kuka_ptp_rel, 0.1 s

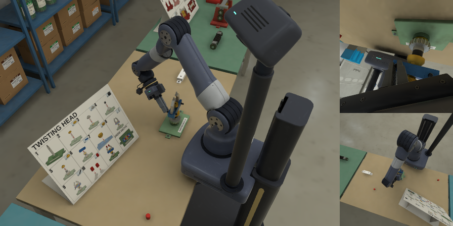R joints 11 52 87 6 93 144, 356 -36 123, -74 25 -63, 14 -85 -51, 7. Torso joints 590. Base. Camera -175 802 1152, 35 -59 -73, -85 -52 0

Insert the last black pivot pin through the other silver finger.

PTP_REL {A1 0.08, A2 -0.09, A3 0.18, A4 -0.06, A5 -0.08, A6 -0.06}
GRIP(0.0)
